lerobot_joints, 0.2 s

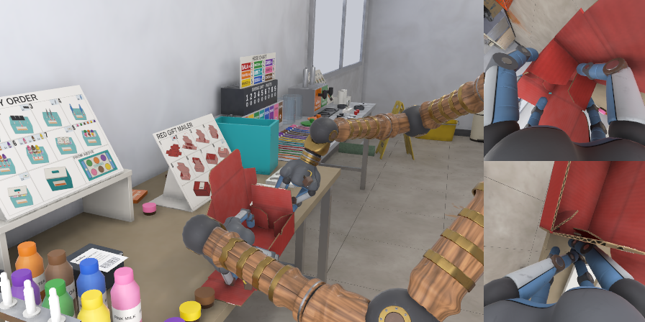R joints 51 63 -96 113 52 -72 85, 685 -105 832, 34 27 -90, 89 -40 22, 0, tips 0 26 162, 13 12 183, -1 35 190, -32 3 190. L joints 53 39 -69 84 90 -78 -73, 707 119 814, 5 -84 -55, 0 55 -84, 99, tips 0 46 178, 80 2 182, 0 -73 179, -76 5 183. Torso joints 301. Base. Camera 264 1083 1377, 41 -87 -29, -91 -42 0
{"right_j1.pos": 51.3, "right_j2.pos": 63.2, "right_j3.pos": -96.5, "right_j4.pos": 113.1, "right_j5.pos": 51.9, "right_j6.pos": -71.5, "right_j7.pos": 85.0, "right_grip.pos": 0, "right_thumb_x.pos": 0.0, "right_thumb_y.pos": 26.5, "right_thumb_z.pos": 161.8, "right_index_x.pos": 12.9, "right_index_y.pos": 12.1, "right_index_z.pos": 182.9, "right_middle_x.pos": -1.0, "right_middle_y.pos": 34.9, "right_middle_z.pos": 189.9, "right_ring_x.pos": -31.7, "right_ring_y.pos": 3.1, "right_ring_z.pos": 189.9, "left_j1.pos": 53.3, "left_j2.pos": 39.4, "left_j3.pos": -69.3, "left_j4.pos": 84.3, "left_j5.pos": 90.3, "left_j6.pos": -77.8, "left_j7.pos": -73.2, "left_grip.pos": 51, "left_thumb_x.pos": 0.0, "left_thumb_y.pos": 46.1, "left_thumb_z.pos": 178.0, "left_index_x.pos": 79.8, "left_index_y.pos": 2.1, "left_index_z.pos": 182.1, "left_middle_x.pos": -0.1, "left_middle_y.pos": -72.5, "left_middle_z.pos": 178.9, "left_ring_x.pos": -75.6, "left_ring_y.pos": 4.8, "left_ring_z.pos": 183.2, "t1.pos": 300.6, "forward.pos": 0.0, "left.pos": 0.0, "turn_left.pos": 0.0}

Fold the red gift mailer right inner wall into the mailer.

{"right_j1.pos": 49.3, "right_j2.pos": 63.9, "right_j3.pos": -97.2, "right_j4.pos": 111.7, "right_j5.pos": 52.5, "right_j6.pos": -71.5, "right_j7.pos": 82.4, "right_grip.pos": 0, "right_thumb_x.pos": 0.0, "right_thumb_y.pos": 30.5, "right_thumb_z.pos": 158.8, "right_index_x.pos": 50.9, "right_index_y.pos": -8.9, "right_index_z.pos": 191.9, "right_middle_x.pos": -1.0, "right_middle_y.pos": 32.4, "right_middle_z.pos": 189.3, "right_ring_x.pos": -31.6, "right_ring_y.pos": 3.0, "right_ring_z.pos": 189.9, "left_j1.pos": 53.2, "left_j2.pos": 38.8, "left_j3.pos": -69.0, "left_j4.pos": 83.6, "left_j5.pos": 91.1, "left_j6.pos": -77.6, "left_j7.pos": -74.4, "left_grip.pos": 52, "left_thumb_x.pos": 0.0, "left_thumb_y.pos": 44.1, "left_thumb_z.pos": 179.0, "left_index_x.pos": 76.0, "left_index_y.pos": 1.1, "left_index_z.pos": 182.2, "left_middle_x.pos": -0.1, "left_middle_y.pos": -72.2, "left_middle_z.pos": 178.4, "left_ring_x.pos": -68.4, "left_ring_y.pos": 2.6, "left_ring_z.pos": 183.1, "t1.pos": 299.6, "forward.pos": 0.1, "left.pos": 0.2, "turn_left.pos": 0.0}
